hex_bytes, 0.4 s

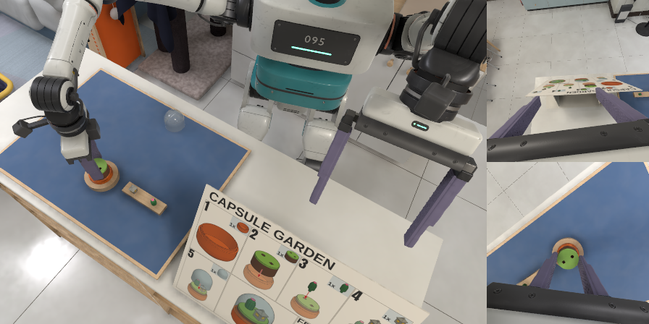R -317 772 436, 1 100 0, -26 0 97, 48. L 196 455 191, -22 87 -45, -90 0 44, 128. Base. Camera 843, 5 86 51, 100 -6 0

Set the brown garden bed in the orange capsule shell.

7FF80087E800800800B3C800800800800800800000800800800
